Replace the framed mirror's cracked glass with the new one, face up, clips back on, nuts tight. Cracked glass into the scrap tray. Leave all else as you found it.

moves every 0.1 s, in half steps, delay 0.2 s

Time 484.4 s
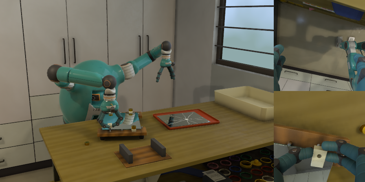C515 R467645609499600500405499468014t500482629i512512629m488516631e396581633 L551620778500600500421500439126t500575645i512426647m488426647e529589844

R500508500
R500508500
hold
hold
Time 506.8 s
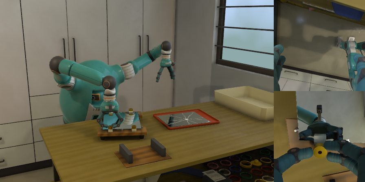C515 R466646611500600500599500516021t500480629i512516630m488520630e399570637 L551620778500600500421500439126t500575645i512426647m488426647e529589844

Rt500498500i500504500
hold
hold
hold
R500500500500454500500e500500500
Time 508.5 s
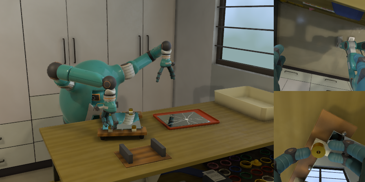C515 R466646611500600500437500577029t500476629i512523631m488522630e396578634 L551620778500600500421500439126t500575645i512426647m488426647e529589844

R500500500500388500500
R498502501500388500500
R498500501498388501500e497508497
R501500502498388501500
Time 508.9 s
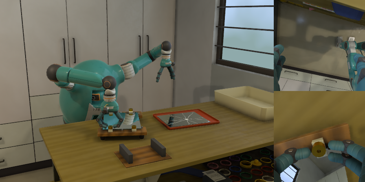C515 R466646611500600500400500505029t500476629i512523631m488522630e395580633 L551620778500600500421500439126t500575645i512426647m488426647e529589844

R501500502501388502500
R500502500501388502500e499506498
R500500500498386501500
R500500500498388501500
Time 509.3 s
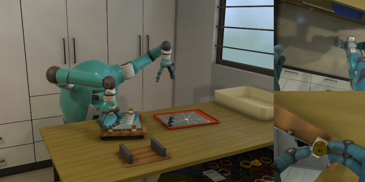C515 R466646612500600500429500430029t500476629i512523631m488522630e395583632 L551620778500600500421500439126t500575645i512426647m488426647e529589844

R500500500501390502500
R500500500501390502500
R500500500500388500500t500505500i500496500m500496500e499504498
R500500500500388500500t500506500i500495500m500495500
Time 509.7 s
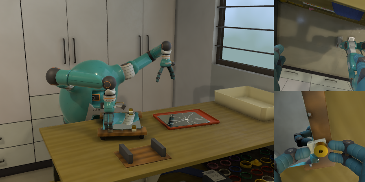C515 R466646611500600500503500400029t500476629i512523631m488522630e394584632 L551620778500600500421500439126t500575645i512426647m488426647e529589844

R501500502500394503500i500495500
R500502500500434503500t500503500i500495500m500495500
R500500500500474500500t500502500i500495500m500500501
Rt500502500m500501500
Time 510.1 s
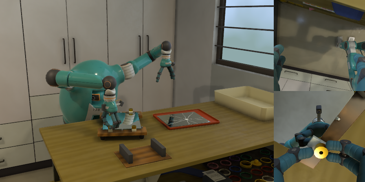C515 R466646612499600500572500431019t500482629i512518631m488518630e394586631 L551620778500600500421500439126t500575645i512426647m488426647e529589844

Rt500501498i500498498m500497498
R500500500500508500500t500506495i500494496m500492496
R500500500500548500500t500508494i500492495m500490495
R498500501500588500500t500508495
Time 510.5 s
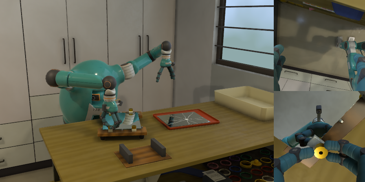C515 R466646612500600500575500434017t500483629i512516631m488518630e394586631 L551620778500600500421500439126t500575645i512426647m488426647e529589844

R498500501499608498500t500509495i500492496m500489495e498486504
R498500501499614498500t500510494i500491495
R496498501502614499500m500488494
R496500501502614499500t500509495
